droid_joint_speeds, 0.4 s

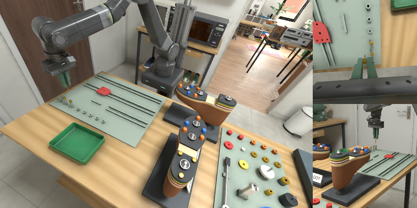R joints 18 51 55 0 73 -108, 646 -258 124, 0 0 -100, 100 0 0, 10. Torso joints 412. Base. Camera 982 286 541, -72 -22 -66, -42 89 15

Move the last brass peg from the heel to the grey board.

[0.12, 0.19, -0.29, 0.00, 0.09, -0.12, 1.00, 0.000, 0.000, 0.000, 0.000]
